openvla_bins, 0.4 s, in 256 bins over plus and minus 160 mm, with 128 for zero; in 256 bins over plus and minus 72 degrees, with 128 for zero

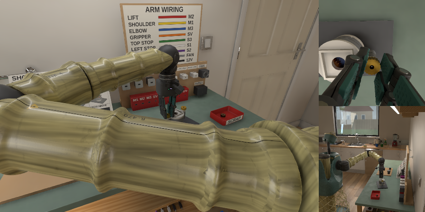R 34 26 661, 2 89 46, -94 18 -30, 21. Camera 1263, -3 -88 -47

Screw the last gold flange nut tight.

128 128 128 128 133 130 35
